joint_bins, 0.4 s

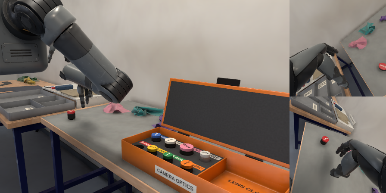R joints 38 23 -75 115 19 -68 40, 386 142 121, 0 -1 -100, 58 81 -1, 59, tips 16 9 124, 27 85 124, 6 85 125, -13 41 67. L joints -29 59 40 135 67 -78 15, 408 455 318, 1 1 -100, -100 1 -1, 96, tips 17 13 122, 29 -106 123, 6 -107 125, -18 -107 121. Torso joints 792. Camera -159 -885 397, 67 71 -21, 73 -68 0

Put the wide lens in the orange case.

149 77 121 74 134 135 128 158 128 128 128 128 128 128 128 128 128 128 128 128 128 128 128 128 128 128 128 255 128 128 128 128 128 128 128 128 128 128 128 128 128
